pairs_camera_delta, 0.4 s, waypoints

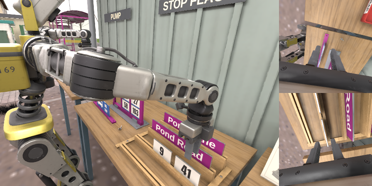R 171 194 479, -3 94 35, 79 -20 58, 30. L -377 -209 1082, -2 94 35, 80 -19 57, 30. Base. Camera 493, 3 -94 -35

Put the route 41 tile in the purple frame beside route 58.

R: position x=+0 y=+60 z=+21 rotation rx=-0.5 ry=+0.6 rz=+0.0 | L: position x=+0 y=+0 z=+0
